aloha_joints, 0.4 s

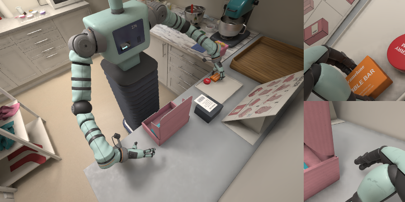R joints 23 36 -5 68 116 -87 4, 478 -272 975, -28 62 -73, 90 44 3, 81, tips 13 -10 103, 18 89 104, 3 89 105. L joints -2 58 -10 93 69 -52 16, 408 461 923, 0 0 -100, -99 10 0, 47, tips 13 -9 105, 17 -68 105, 3 -68 104. Torso joints 402. Base. Camera 721 -366 1676, -50 35 -79, 65 76 -7
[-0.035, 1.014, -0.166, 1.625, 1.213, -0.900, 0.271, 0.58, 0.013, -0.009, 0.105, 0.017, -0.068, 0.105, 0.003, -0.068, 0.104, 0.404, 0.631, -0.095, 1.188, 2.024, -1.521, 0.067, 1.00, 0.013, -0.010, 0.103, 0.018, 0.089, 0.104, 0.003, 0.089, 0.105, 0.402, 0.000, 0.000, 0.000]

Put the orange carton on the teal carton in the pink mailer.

[-0.049, 1.084, -0.133, 1.712, 1.256, -0.959, 0.351, 0.40, 0.014, -0.020, 0.104, 0.018, -0.062, 0.104, 0.004, -0.064, 0.104, 0.403, 0.632, -0.094, 1.188, 2.024, -1.521, 0.067, 1.00, 0.013, -0.010, 0.103, 0.018, 0.089, 0.104, 0.003, 0.089, 0.105, 0.402, 0.000, 0.000, 0.000]
